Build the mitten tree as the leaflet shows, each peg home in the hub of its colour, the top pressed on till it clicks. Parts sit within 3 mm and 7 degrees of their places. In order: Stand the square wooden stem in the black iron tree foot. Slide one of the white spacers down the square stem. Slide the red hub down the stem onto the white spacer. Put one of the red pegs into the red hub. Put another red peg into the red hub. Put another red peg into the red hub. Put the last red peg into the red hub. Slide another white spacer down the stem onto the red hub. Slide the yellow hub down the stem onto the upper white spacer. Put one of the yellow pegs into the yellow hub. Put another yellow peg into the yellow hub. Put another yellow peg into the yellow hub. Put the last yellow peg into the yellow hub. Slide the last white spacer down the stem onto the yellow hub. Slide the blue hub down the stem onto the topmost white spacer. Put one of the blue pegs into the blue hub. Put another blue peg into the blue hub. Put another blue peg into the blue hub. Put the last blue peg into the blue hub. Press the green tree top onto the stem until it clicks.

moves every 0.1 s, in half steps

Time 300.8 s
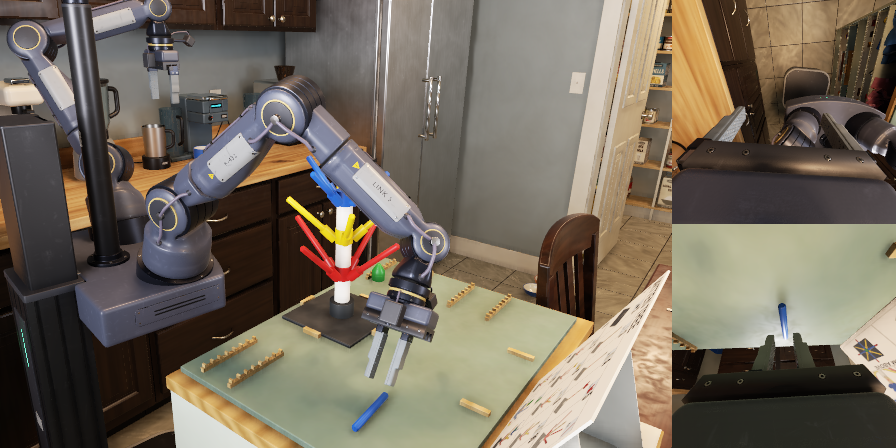C520 R518636425468582452584501445026e481535466 L384551617500600500567500425110e313516592

R499516502
R501522503
R501526503499500497500
R499530502
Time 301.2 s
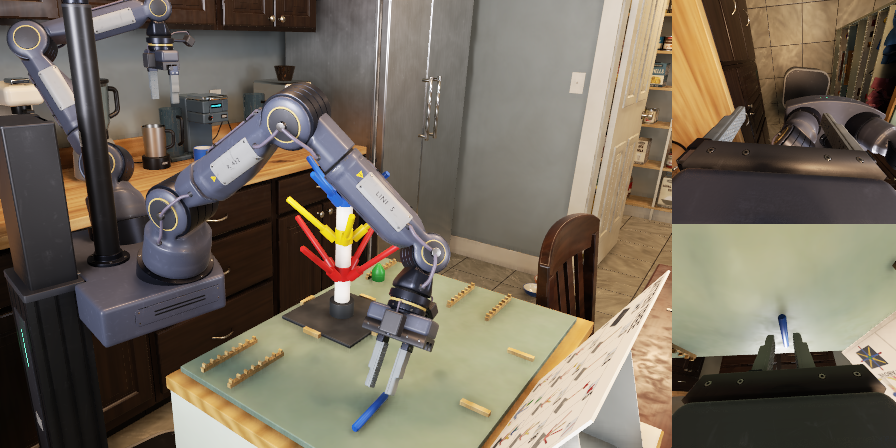C520 R519641425468582452583500444026e483537466 L384551617500600500567500425110e313516592

R499528502
R499522502
R499514502
R498506499
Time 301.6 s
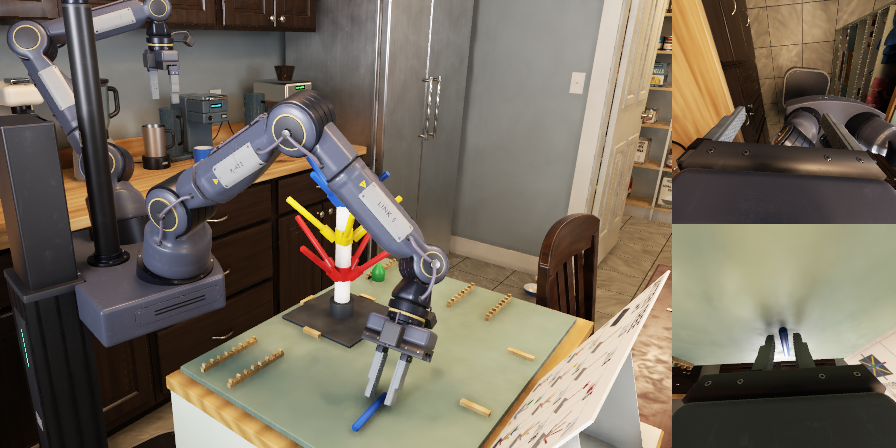C520 R519645425468582452583500444026e485540466 L384551617500600500567500425110e313516592

hold
R497500501
R497500501500500500474
hold
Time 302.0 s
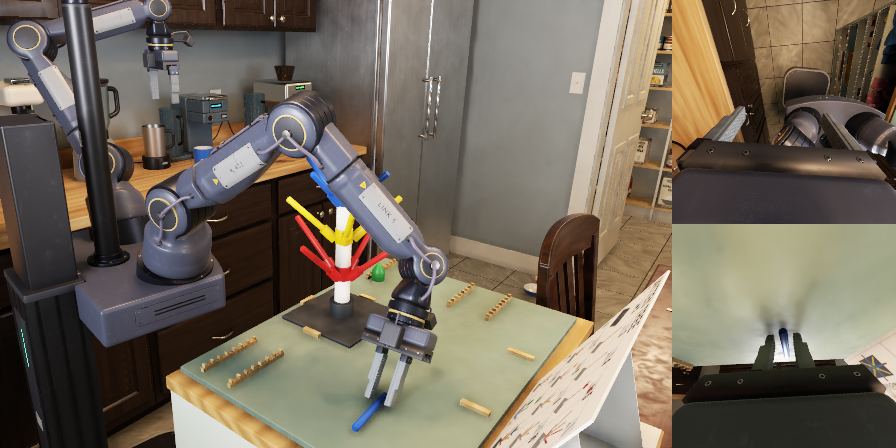C520 R519646425468582452583500444026e485541466 L384551617500600500567500425110e313516592

hold
hold
hold
hold
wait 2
